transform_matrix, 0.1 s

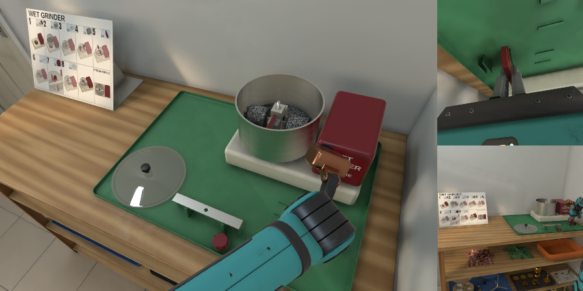R 690 -83 58, 44 12 -89, -26 97 0, 7. Base. Camera 383 -163 667, 43 50 -75, 67 -74 -10
matrix: -0.860 -0.255 0.442 0.690 -0.226 0.967 0.118 -0.083 -0.457 0.002 -0.889 0.058; gripper: 0.007
base: 0.000 0.000 0.000

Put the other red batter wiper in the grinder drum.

matrix: -0.860 -0.255 0.442 0.690 -0.226 0.967 0.118 -0.083 -0.458 0.001 -0.889 0.058; gripper: 0.000
